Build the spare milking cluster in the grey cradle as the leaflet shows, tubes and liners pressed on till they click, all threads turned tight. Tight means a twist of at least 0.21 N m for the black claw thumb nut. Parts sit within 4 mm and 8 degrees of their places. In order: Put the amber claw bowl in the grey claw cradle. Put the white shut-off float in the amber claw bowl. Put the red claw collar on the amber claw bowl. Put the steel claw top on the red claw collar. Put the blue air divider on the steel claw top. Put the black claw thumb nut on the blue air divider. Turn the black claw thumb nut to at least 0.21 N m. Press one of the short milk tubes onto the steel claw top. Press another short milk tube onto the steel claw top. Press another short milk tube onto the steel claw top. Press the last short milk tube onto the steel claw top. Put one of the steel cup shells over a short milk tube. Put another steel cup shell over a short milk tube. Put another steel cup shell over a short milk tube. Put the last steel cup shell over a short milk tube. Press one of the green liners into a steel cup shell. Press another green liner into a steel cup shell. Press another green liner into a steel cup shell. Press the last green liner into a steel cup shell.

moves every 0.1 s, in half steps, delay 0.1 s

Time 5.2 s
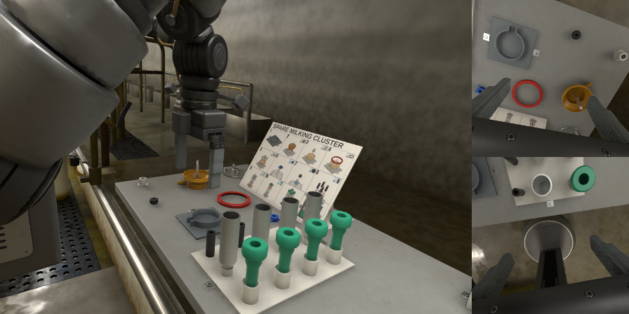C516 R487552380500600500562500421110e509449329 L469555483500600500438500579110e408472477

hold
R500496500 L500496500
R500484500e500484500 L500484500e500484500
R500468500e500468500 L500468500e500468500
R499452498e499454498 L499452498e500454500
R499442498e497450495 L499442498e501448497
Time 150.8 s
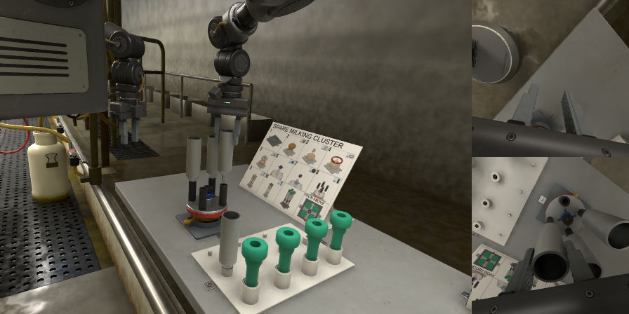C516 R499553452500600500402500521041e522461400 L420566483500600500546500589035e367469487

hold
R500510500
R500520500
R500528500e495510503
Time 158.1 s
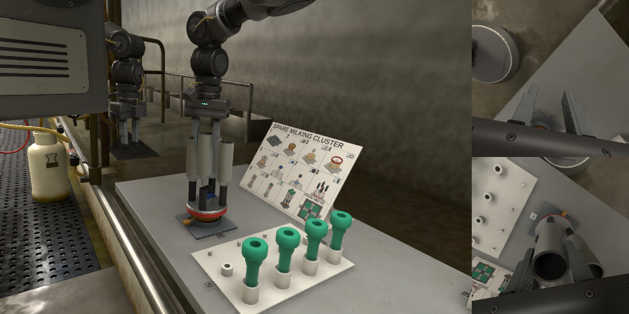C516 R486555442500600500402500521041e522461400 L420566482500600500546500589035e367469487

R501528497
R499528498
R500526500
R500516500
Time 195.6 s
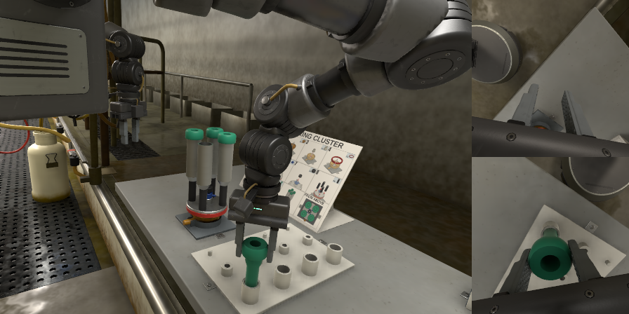C516 R518591375500600499402500521051e560488347 L421566482500600500546500589035e367469487

R499436503
R497406509
R490392518e499416520
R478394540e488412544
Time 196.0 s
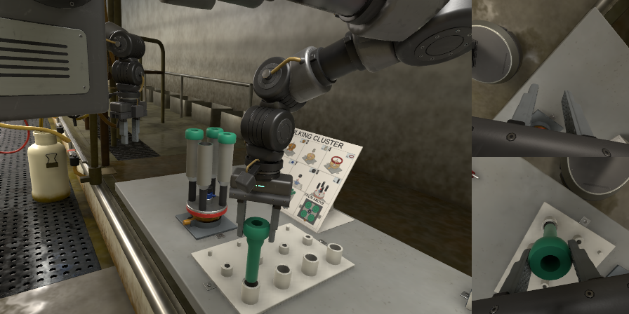C516 R518578376500600500402500521051e561480346 L421566482500600500546500589035e367469487

R468406564
R460418581
R458424589
R456428590
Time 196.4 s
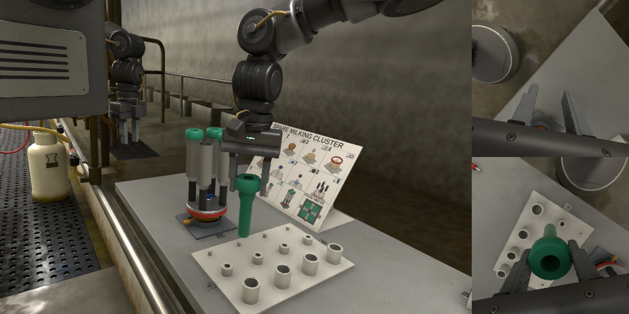C516 R510558391500600499402500521050e555462361 L421566482500600500546500589035e367469487

R456428590
R455430589
R455430589e444440560
R455428589e439438556
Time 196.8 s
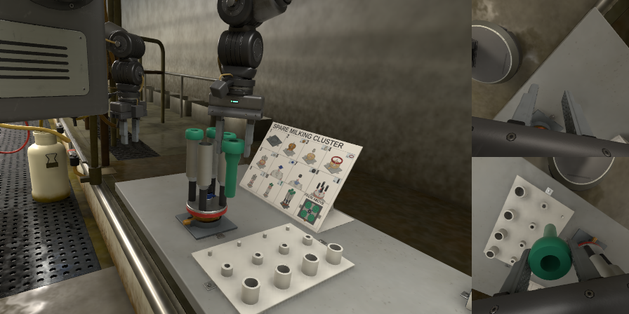C516 R502544409500600499402500521050e545451374 L421566482500600500546500589035e367469487

R455428589e431428552
R455428589e429434548
R456428590e427442545
R456430590e427458545
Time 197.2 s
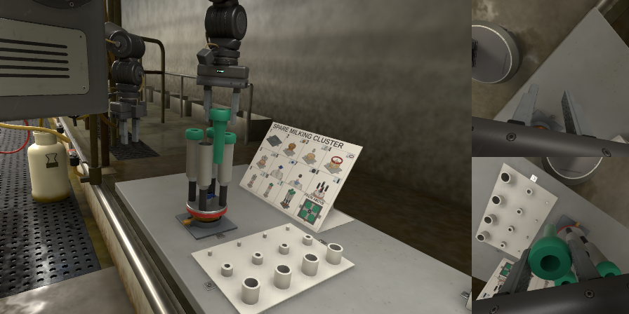C516 R494531424500600499402500521050e535440382 L421566482500600500546500589035e367469487

R458438587e426466543
R465472571e440486539
R473504551
R489516526
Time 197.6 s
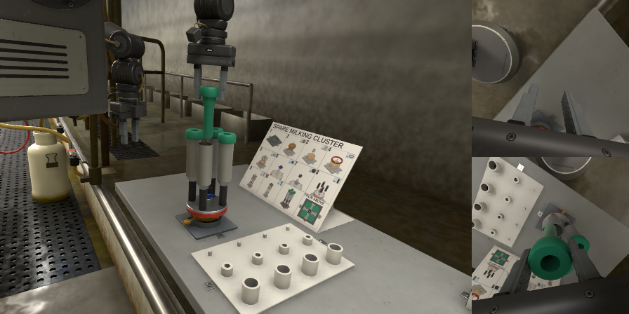C516 R486522440500600499402500521050e521434391 L420566482500600500546500589035e367469487

hold
R502502499
hold
R499500498
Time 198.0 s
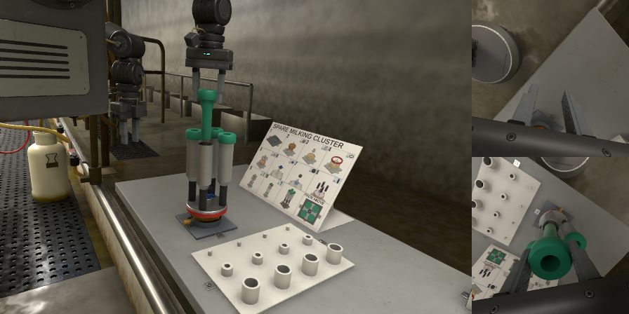C516 R486524442500600500402500521050e518435394 L421566482500600500546500589035e367469487

hold
hold
R502506499
R502514499
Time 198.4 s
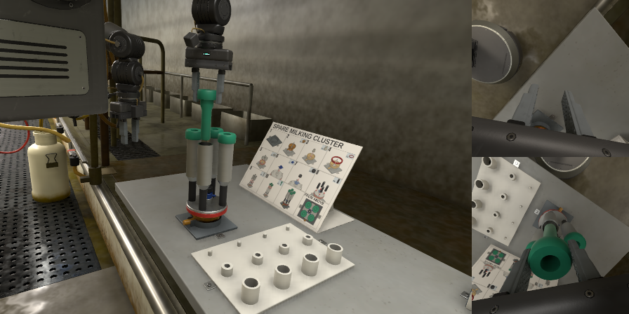C516 R485524442500600500402500521050e518435394 L420566482500600500546500589035e367469487

R502524499
R500534500
R498550501
R498566501
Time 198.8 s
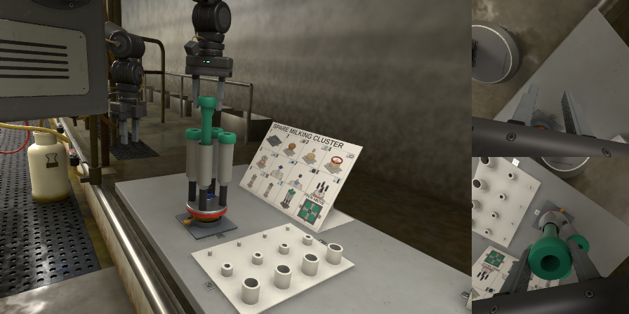C516 R486530442500600499402500521050e519438395 L421566482500600500546500589035e367469487

R500574500
R502578499
R502576499503500501500
R500568500
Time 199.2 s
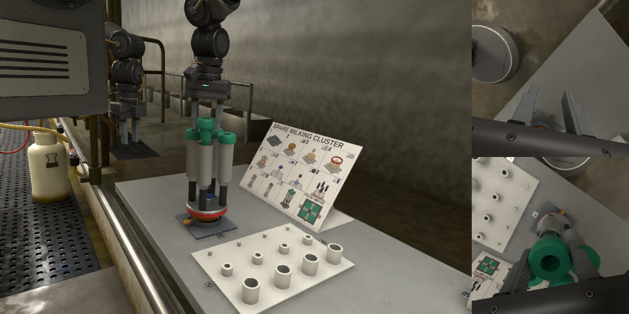C516 R486545442500600499402500521050e520448398 L421566482500600500546500589035e367469487

R499552498
R497540499
R500534500
R499532498
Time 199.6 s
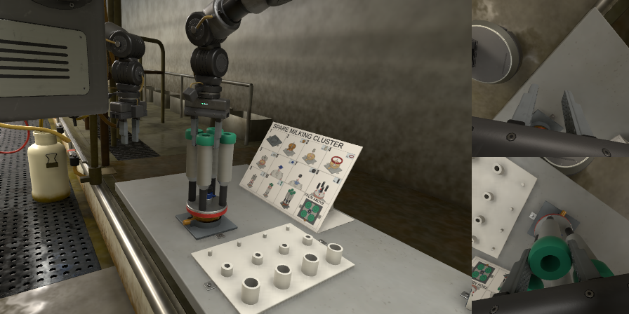C516 R486554442500600500402500521050e520456400 L421566482500600500546500589035e367469487

R499534498
R502532499
R504520502
R504506502
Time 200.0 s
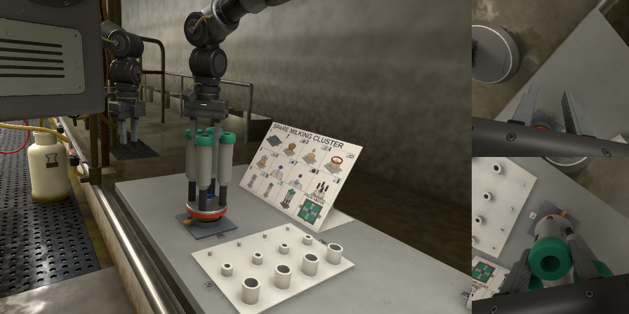C516 R485554442500600502402500521051e520457400 L420565481500600500546500589035e367469487

R500504500
hold
hold
hold
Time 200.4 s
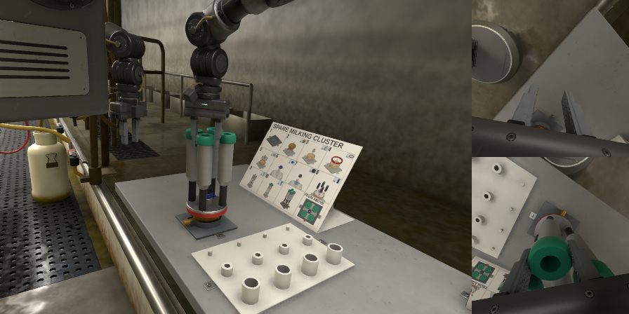C516 R485554442500600501402500521050e520457400 L420566482500600500546500589035e367469487

hold
R502502499498500501518
hold
R500500500
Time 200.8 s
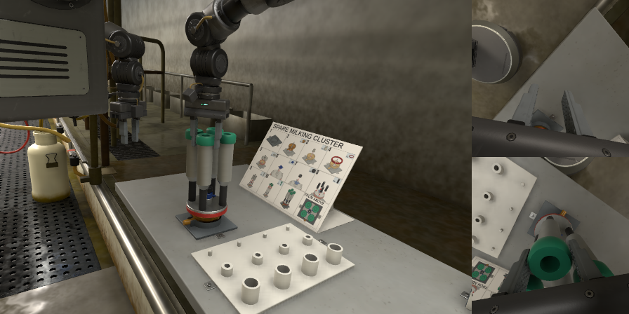C516 R486554442500600501402500521060e521457400 L421566482500600500546500589035e367469487

R500494500e496488500
R499478498
R498460497
R492436495
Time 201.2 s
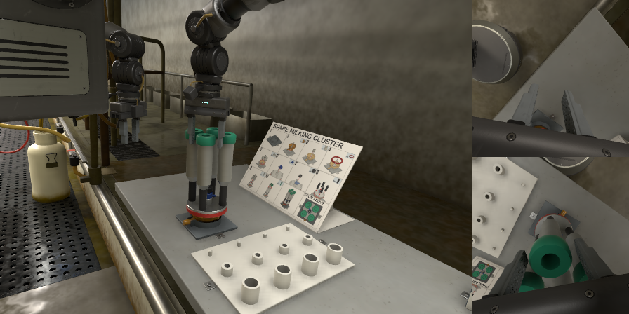C516 R486552442500600500402500521068e520455400 L421566482500600500546500589035e367469487

R484422489
R461432473
R436456456
R420478447
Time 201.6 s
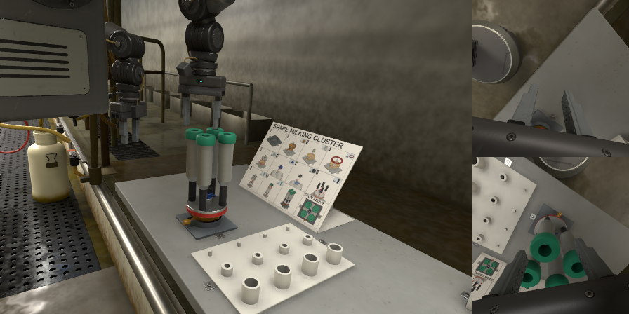C516 R478538437500600501402500521068e519445397 L421566482500600500546500589035e367469487

R414490444
R414496444
R418498446e456492521
R431498452
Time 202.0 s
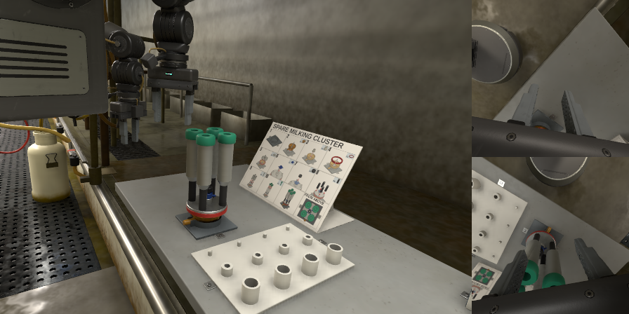C516 R464537428500600501402500521068e514444400 L421566482500600500546500589035e367469487

R444498462
R469500477
hold
hold
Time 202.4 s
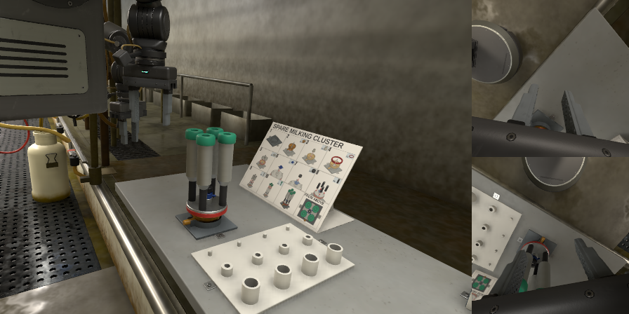C516 R454536422500600501402500521068e507443403 L420566482500600500546500589035e367469487

hold
hold
hold
hold
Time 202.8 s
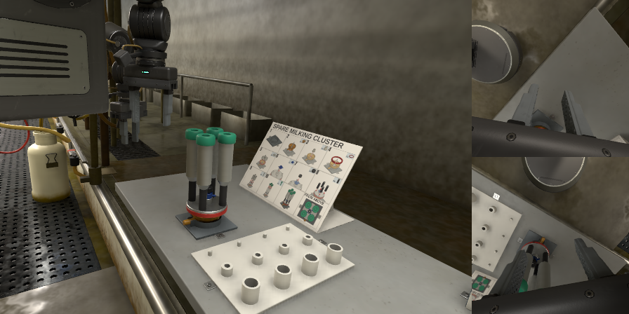C516 R454537422500600500402500521068e507443403 L421566482500600500546500589035e367469487

hold
hold
hold
hold
hold
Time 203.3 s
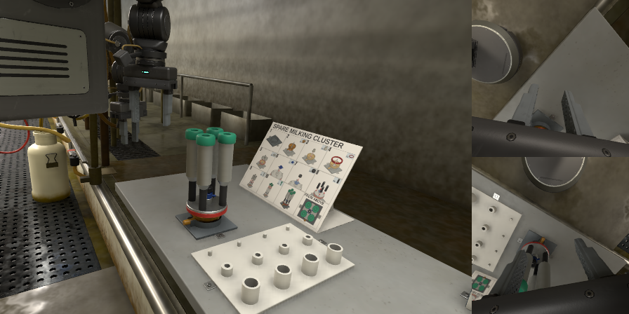C516 R454537422500600500402500521068e507443403 L421566482500600500546500589035e367469487

hold
hold
hold
hold
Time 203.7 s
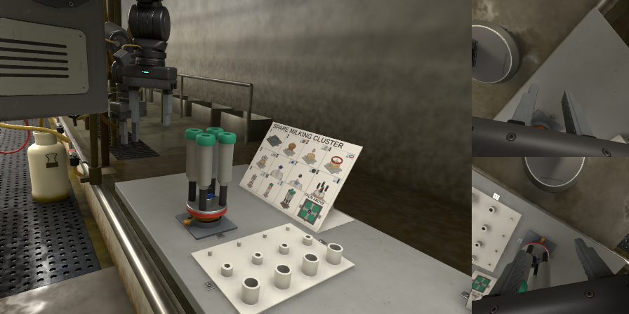C516 R454537422500600500402500521068e507443403 L421566482500600500546500589035e367469487

hold
hold
hold
hold
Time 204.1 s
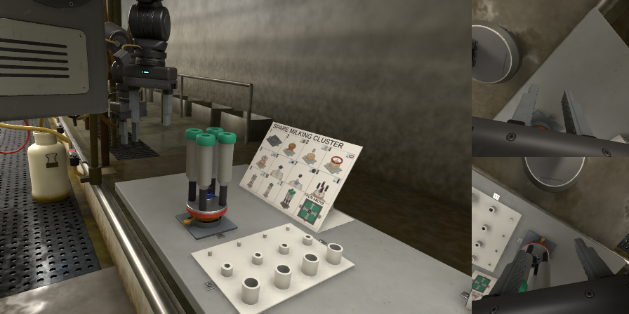C516 R454537422500600500402500521068e507443403 L421566482500600500546500589035e367469487

done
